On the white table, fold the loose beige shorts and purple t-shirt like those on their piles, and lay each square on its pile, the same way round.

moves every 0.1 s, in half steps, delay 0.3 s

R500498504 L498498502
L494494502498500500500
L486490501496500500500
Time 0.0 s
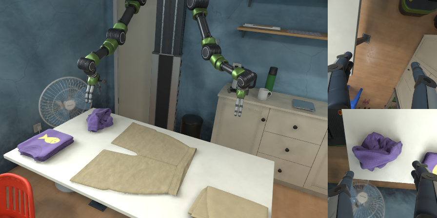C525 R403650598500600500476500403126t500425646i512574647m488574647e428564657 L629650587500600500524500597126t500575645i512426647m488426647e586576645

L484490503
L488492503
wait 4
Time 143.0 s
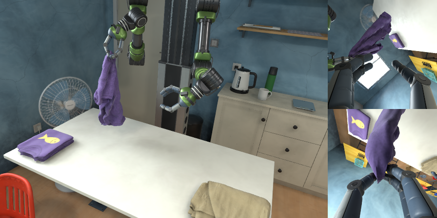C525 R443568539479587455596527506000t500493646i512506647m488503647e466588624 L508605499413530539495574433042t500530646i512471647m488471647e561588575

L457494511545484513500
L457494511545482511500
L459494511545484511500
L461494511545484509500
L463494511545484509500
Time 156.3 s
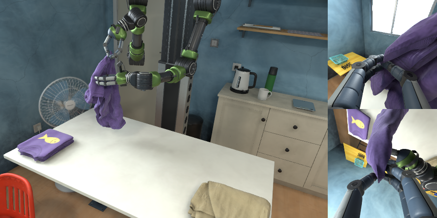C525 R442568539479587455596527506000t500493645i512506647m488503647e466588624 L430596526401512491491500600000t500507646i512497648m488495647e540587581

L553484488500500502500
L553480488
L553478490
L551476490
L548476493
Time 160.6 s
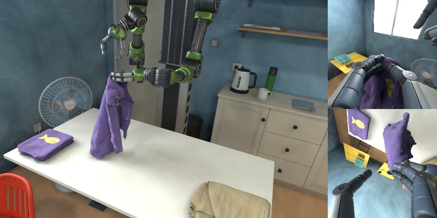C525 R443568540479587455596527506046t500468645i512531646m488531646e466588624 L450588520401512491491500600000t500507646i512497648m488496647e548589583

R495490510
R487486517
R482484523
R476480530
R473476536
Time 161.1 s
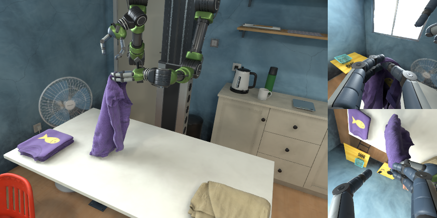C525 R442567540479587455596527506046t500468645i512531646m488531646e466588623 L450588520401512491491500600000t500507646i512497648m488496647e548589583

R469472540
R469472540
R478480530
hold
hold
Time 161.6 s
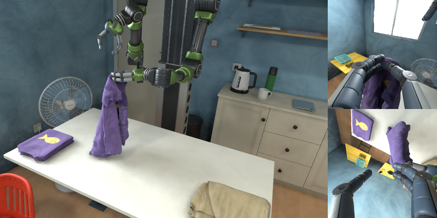C525 R436562547479587455596526506046t500468645i512531646m488531646e464588624 L450588520401512491491500600000t500507646i512497648m488496647e548589583

hold
hold
hold
hold
hold
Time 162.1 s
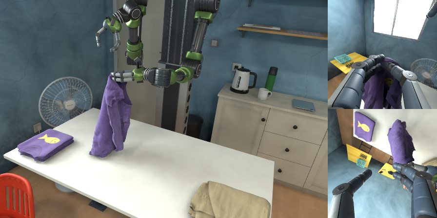C525 R435561549479587455596527506046t500468645i512531646m488531646e463588624 L450588520401512491491500600000t500507646i512497648m488496647e548589583

hold
R502498502
hold
hold
hold
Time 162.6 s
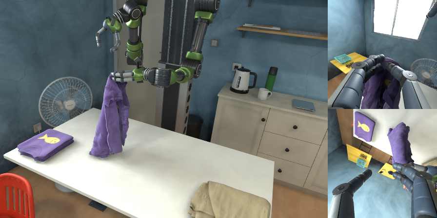C525 R435561549479587455596527506046t500468645i512531646m488531646e463588624 L450588520401512491491500600000t500507646i512497648m488496647e548589583

hold
hold
hold
hold
hold
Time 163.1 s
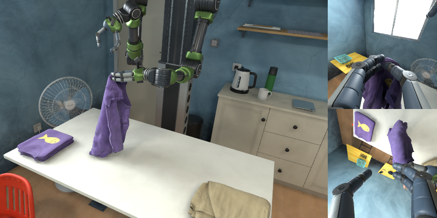C525 R435561548479587455596527506046t500468645i512531646m488531646e463588624 L450588520401512491491500600000t500507646i512497648m488496647e548589583

hold
hold
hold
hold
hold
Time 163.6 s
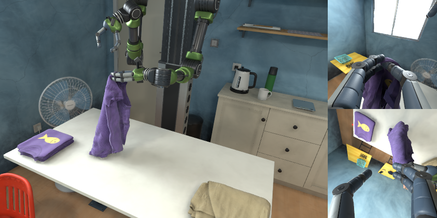C525 R435561548479587455596527506046t500468645i512531646m488531646e463588624 L450588520401512491491500600000t500507646i512497648m488496647e548589583

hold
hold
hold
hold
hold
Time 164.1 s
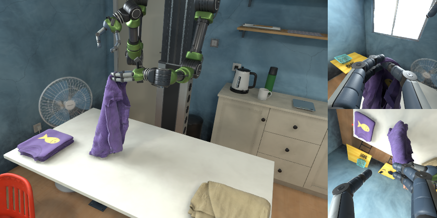C525 R435561549479587455596527506046t500468645i512531646m488531646e463588624 L450588520401512491491500600000t500507646i512497648m488496647e548589583

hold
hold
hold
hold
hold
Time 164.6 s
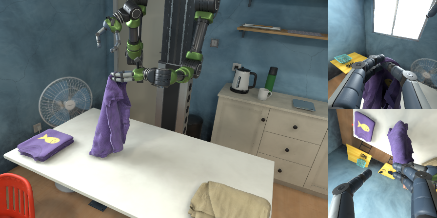C525 R435561549479587455596527506046t500468645i512531646m488531646e463588624 L450588520401512491491500600000t500507646i512497648m488496647e548589583

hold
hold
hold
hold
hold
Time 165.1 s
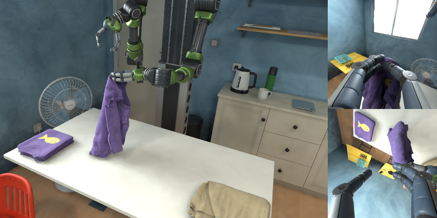C525 R435561549479587455596527506046t500468645i512531646m488531646e463588624 L450588520401512491491500600000t500507646i512497648m488496647e548589583

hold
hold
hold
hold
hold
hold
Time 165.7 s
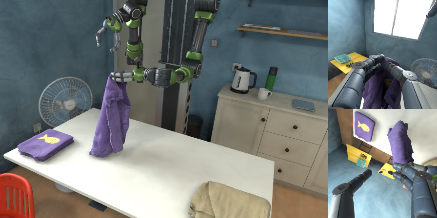C525 R435561549479587455596527506046t500468645i512531646m488531646e463588624 L450588520401512491491500600000t500507646i512497648m488496647e548589583

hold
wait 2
R492504501498500496500 L500498504498500498500
R484510499495500492500 L500498504496500496500
R476518498493498486500 L498496506494500494500
R470526496491498483500 L496496506491500493500
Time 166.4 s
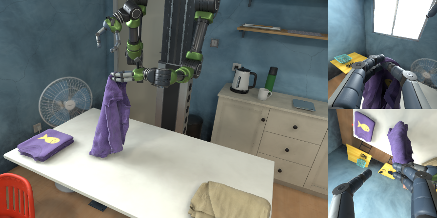C525 R435561548479587455596527506046t500468645i512531646m488531646e463588624 L450588520401512491491500600000t500507646i512497648m488496647e548589583

R466532494486498477500 L496494506489502489500
R466540494484498471500 L495492508487502487500
R468546496483500463500 L495490508485502485500
R470550498483500457500 L495490508481500483500
R474552502483502455500 L495490508481500481500
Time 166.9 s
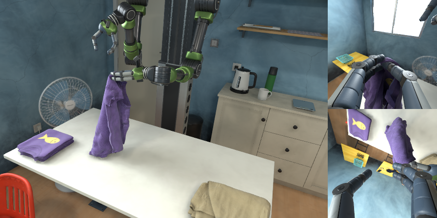C525 R430565547489586449598516506046t500468645i512531646m488531646e459590629 L450588521402516491492506600000t500507646i512497648m488496647e548589583

R478552504483504453500 L497490508479500481500
R484552507487506453500 L496490506479498481500
R491550509488508451500 L500490506479498481500
R495548512490510451500 L500490504481496481500
R497548514492512450500 L502490502481496481500
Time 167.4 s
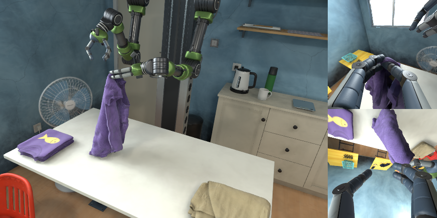C525 R425576546513579440599487505046t500468645i512531646m488531646e455592638 L449586522404526489494519598000t500507646i512497648m488496647e546589583

R499546516495514452500 L502488500481494481500
R501544516497514452500 L504490500481494481500
R503544516497516452500 L504490498481492481500
R505542516499516452500 L506490498481490481500
R507540516501518454500 L506490496481490483500
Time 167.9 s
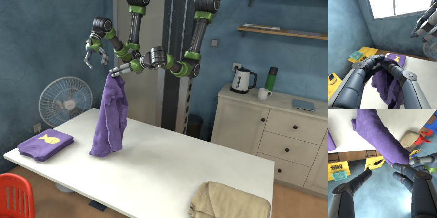C525 R424586548534567433589454499046t500468645i512531646m488531646e456593645 L449585522409537481494534594000t500507646i512497648m488496646e545589583

R507540516503518454500 L508490493481490483500
R509538515503518454500 L507490491481488483500
R509538515503520454500 L509490491481488483500
R509538515505520454500 L509490489483486483500
R509536515505522456500 L511490489483486483500
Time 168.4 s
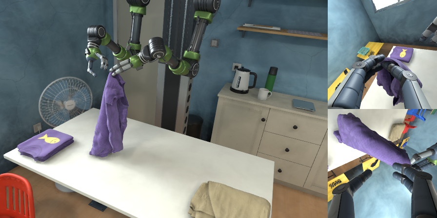C525 R425594551545553428569428490046t500468645i512531646m488531646e457594650 L450584520415544470494547588000t500507646i512497648m488495646e544589584

R509536515507522455500 L511488487483484483500
R509534515507522455500 L511490487483484483500
R509534515507522455500 L511490487485484483500
R511534515507522455500 L511490485485484483500
R511534513509524457500 L513490485485482483500
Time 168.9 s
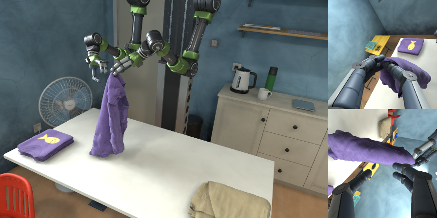C525 R426601553549540422540411479046t500468645i512531646m488531646e460594654 L451582517425549457492558581000t500506646i512497648m488496646e542588585

R511532513509524457500 L513490485485482483500
R511532513509524457500 L513490485485480485500
R511532513509524457500 L511490483487480485500
R511530513511524457500 L511490485487480485500
R511530513511524457500 L511490485487480485500
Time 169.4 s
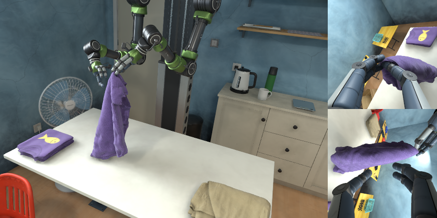C525 R428608555547529416507405471046t500468645i512531646m488531646e463594657 L454581514437552443490568573000t500506646i512497648m488496646e539588585

R511530513511524457500 L511490485487480485500
R513530513509524457500 L513490485487480485500
R513528513511524457500 L511492487487480485500
R513528513511526457500 L511492487487480485500
R513528513511526457500 L511492489487480485500
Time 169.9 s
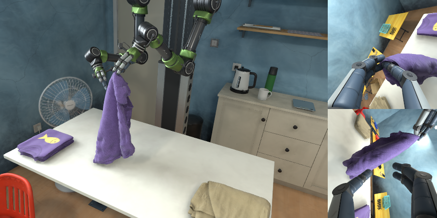C525 R430614558539522411473410466046t500468645i512531646m488531646e467594660 L456579510451552430488575565000t500506645i512497648m488496646e536587585

R513528515511526457500 L511490489487480485500
R515528515511524457500 L511492491487480485500
R515528515511524459500 L510492493487478487500
R515528515511524459500 L510492493487478487500
R517528515511526459500 L510490495487480487500
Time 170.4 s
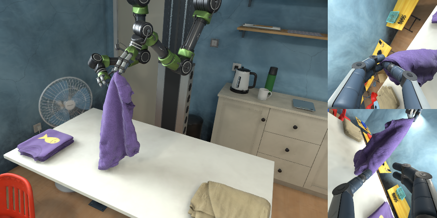C525 R432620560530519406445424467046t500468645i512531646m488531646e470594663 L458578507465550421488581557000t500506645i512497648m488496646e533586586

R517526515511526457500 L510490497489480485500
R519528515511526457500 L510492499489480485500
R519528515509524457500 L510492501487480485500
R521528515509524457500 L510494503487480485500
R523526516509524457500 L510492503487480485500
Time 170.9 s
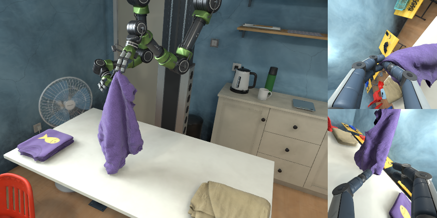C525 R434626562518519403418449475046t500468645i512531646m488531646e476593668 L460576505483545412489587547000t500506645i512497648m488496646e529585586

R525526516511524457500 L508492505487480485500
R525524516509522461500 L509492507487482487500
R525522512507520463500 L507494510487484487500
R525518510506516470500 L507494510489486489500
R523514508506514473500 L505494508491488491500
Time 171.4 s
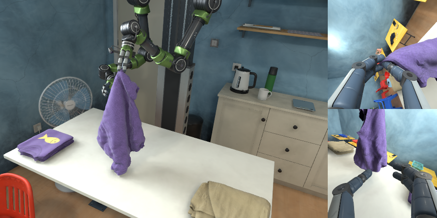C525 R438632565507522403403478488046t500468645i512531646m488531646e480591672 L462575505500538407492592538000t500506645i512497648m488496646e525583588

R519512507505510480500 L505496508494492494500
R514508505503508486500 L504496506496494496500
R510504503
L502498504498498498500
hold
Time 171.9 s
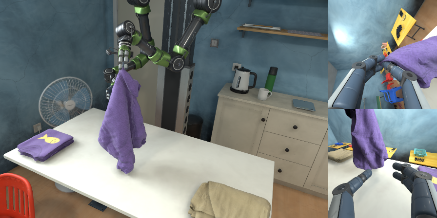C525 R442636567501526403400498498046t500468645i512531646m488531646e483590676 L463574506511531406496595531000t500506645i512497648m488496646e523583589

hold
R502500502500500500500
hold
hold
L504498502
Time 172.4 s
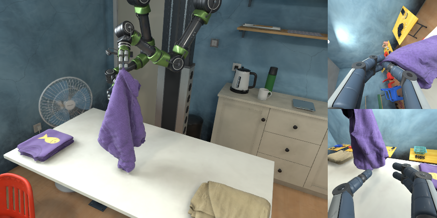C525 R443636567501526403400500499046t500468645i512531646m488531646e483590676 L463574507512530405496595530000t500506645i512497648m488496646e523583589

R502498500 L506498500
R504498500
hold
hold
hold
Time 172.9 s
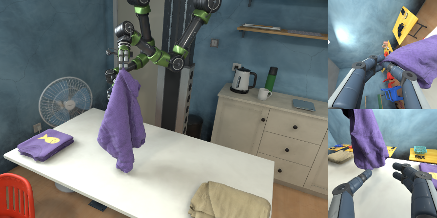C525 R443636567501526403400500499046t500468645i512531646m488531646e483590676 L463574507512530405496595530000t500506645i512497648m488496646e523583589

hold
hold
hold
hold
hold
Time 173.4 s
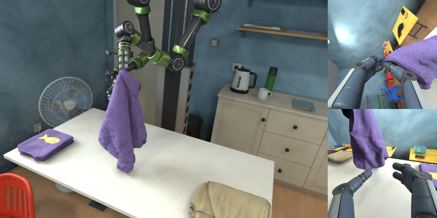C525 R443636567501526403400500499046t500468645i512531646m488531646e483590676 L463574507512530405496595530000t500506645i512497648m488496646e523583589

hold
hold
hold
hold
R508500493498502500500t500496500i500504500m500504500
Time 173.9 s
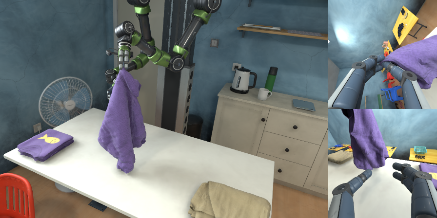C525 R443636567501526403400500499046t500468645i512531646m488531646e483590676 L463574507512530405496595530000t500506645i512497648m488496646e523583589

R517502485498506500500t500489500i500512500m500512500
R528506472496510500500
R539510461496514500500i500508500
R550512448494518500500t500497500
R560516440494522500500
R567518433494524500500
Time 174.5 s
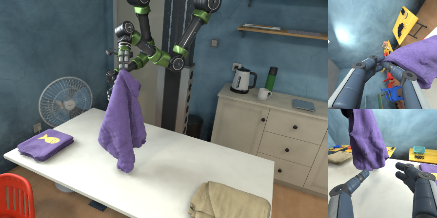C525 R445637564497525403400500503065t500459645i512540646m488540646e481590679 L463574506512530405496595530000t500506645i512497648m488496646e523583589

R569518431492524503500
R571518429492524503500
R569518429492524503500
R564518435494522500500
R556518446496520500500
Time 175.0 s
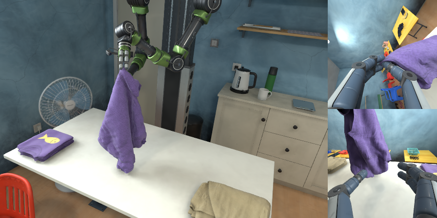C525 R457640551482520404402500518068t500457645i512542646m488542646e468591682 L463574507512530405496595530000t500506645i512497648m488496646e523583589

R545514459498516500500
R536510469
R523506482500506500500
hold
hold
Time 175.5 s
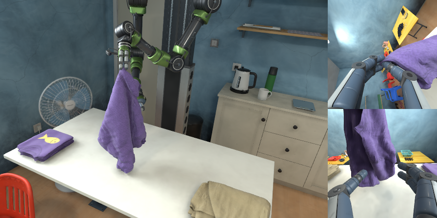C525 R467643539469516406405500532068t500457645i512542646m488542646e461593673 L463574506512530405496595530000t500506645i512497648m488496646e523583589

hold
hold
hold
R502498496
R501500488
R502500478
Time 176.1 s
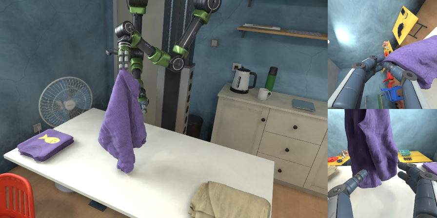C525 R469644537466516407406500534068t500457645i512542646m488542646e461593670 L463574507512530405496595530000t500506645i512497648m488496646e523583589

R500502468502502500500
R499502460
R497502452504502500500
R494502446504502500500
R490504445504502498500
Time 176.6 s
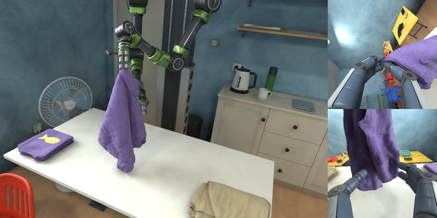C525 R469644532466516407406500535068t500457645i512542646m488542646e461594665 L463574507512530405496595530000t500506645i512497648m488496646e523583589

R488504445506502498500
R484504447506502498500
R483502453
R483502461504502500500
R486502471504502500500
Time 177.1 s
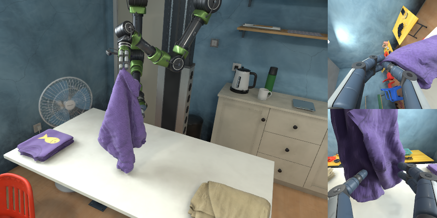C525 R466645521465520408407500536068t500457645i512542646m488542646e463594655 L463574506512530405496595530000t500506645i512497648m488496646e523583589

R488502479
hold
hold
hold
R502498500
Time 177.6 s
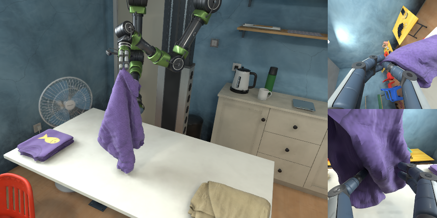C525 R463646515464522409407500537068t500457645i512542646m488542646e463594649 L463574506512530405496595530000t500506645i512497648m488496646e523583589

hold
hold
hold
hold
hold
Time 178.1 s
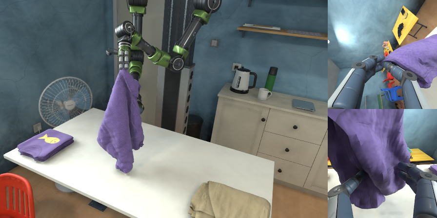C525 R463646514464522409407500537068t500457645i512542646m488542646e463594648 L463574507512530405496595530000t500506645i512497648m488496646e523583589

hold
hold
hold
hold
hold
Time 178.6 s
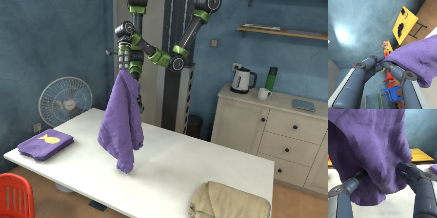C525 R463646514464522409407500537068t500457645i512542646m488542646e463594648 L463574506512530405496595530000t500506645i512497648m488496646e523583589

hold
hold
hold
hold
hold
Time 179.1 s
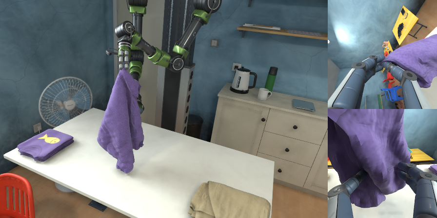C525 R463646514464522409407500537068t500457645i512542646m488542646e463594648 L463574506512530405496595530000t500506645i512497648m488496646e523583589

Rt500504500i500496500m500496500
Rt500505500i500495500m500495500
Rt500505500i500495500m500495500
Rt500505500i500495500m500495500
Rt500505500i500495500m500495500
Rt500505500i500495500m500495500
Rt500505500i500495500m500495500
Rt500505500i500495500m500495500
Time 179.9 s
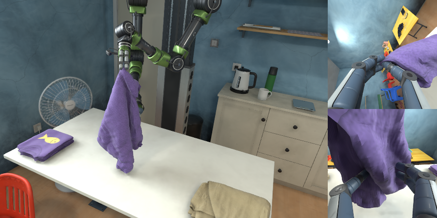C525 R463646514464522409407500537056t500463645i512536646m488536646e463594648 L463574506512530405496595530000t500506645i512497648m488496646e523583589

Rt500505500i500495500m500495500
Rt500505500i500495500m500495500
Rt500505500i500495500m500495500
Rt500505500i500495500m500495500
Rt500505500i500495500m500495500
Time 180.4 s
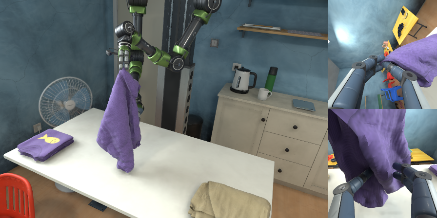C525 R463646514464522409407500537042t500470645i512529647m488529646e463594648 L463574506512530405496595530000t500506645i512497648m488496646e523583589

Rt500505500i500495500m500495500
Rt500505500i500495500m500495500
Rt500505500i500495500m500495500
Rt500505500i500495500m500495500
Rt500505500i500495500m500495500
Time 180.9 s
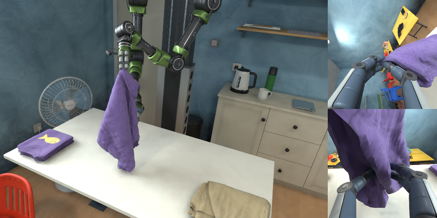C525 R463646514464522409407500537027t500478645i512522647m488522646e463594648 L463574506512530405496595530000t500506645i512497648m488496646e523583589

Rt500505500i500495500m500495500
Rt500505500i500495500m500495500
Rt500505500i500495500m500495500
Rt500505500i500495500m500495500
Rt500505500i500495500m500495500
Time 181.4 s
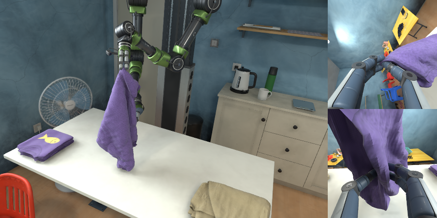C525 R463646514464522409407500537014t500485645i512516647m488516647e463594648 L463574506512530405496595530000t500506645i512497648m488496646e523583589

Rt500505500i500495500m500495500
Rt500505500i500495500m500495500
Rt500506500i500494500m500494500
Rt500505499i500493499m500493499
Rt500502499i500492499m500492499
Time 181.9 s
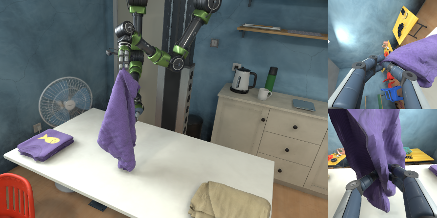C525 R463646514464522409407500537001t500491646i512509647m488510647e463594648 L463574506512530405496595530000t500506645i512497648m488496646e523583589

Rt500509496i500492497m500492497
Rt500520490i500485492m500485492
Rt500529483i500478488m500479488
Rt500531481i500476487m500477487
hold
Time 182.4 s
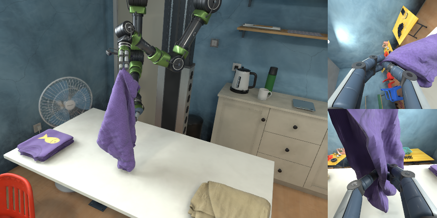C525 R463646514464522409407500537000t500490647i512507649m488507648e463594648 L463574506512530405496595530000t500506645i512497648m488496646e523583589

hold
hold
R500498500
hold
R500498498500500498500
